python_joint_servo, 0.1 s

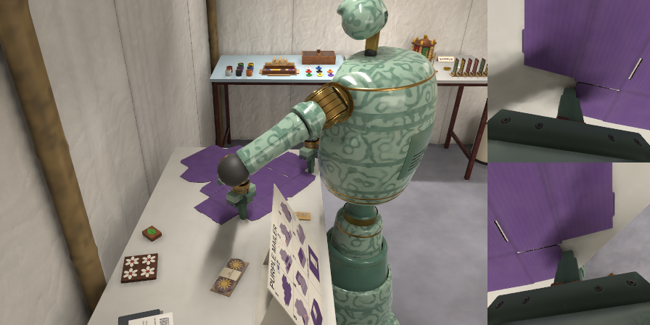R joints 50 33 -92 106 77 -92 107, 306 -121 13, -5 0 -100, -2 -100 0, 0. L joints 45 60 -85 107 78 -77 74, 316 309 13, -5 1 -100, -2 -100 -1, 0. Torso joints 418. Base. Camera -539 1195 982, 59 -62 -51, -74 -68 -3
right.servo_j([0.875, 0.576, -1.610, 1.845, 1.350, -1.608, 1.859])
right.gripper.move(0.000)
left.servo_j([0.789, 1.050, -1.480, 1.872, 1.358, -1.348, 1.297])
left.gripper.move(0.000)
torso.move(0.418)
base.move(0.000, 0.000, 0.000)

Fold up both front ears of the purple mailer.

right.servo_j([0.882, 0.576, -1.607, 1.858, 1.363, -1.613, 1.866])
left.servo_j([0.795, 1.057, -1.478, 1.889, 1.372, -1.357, 1.301])
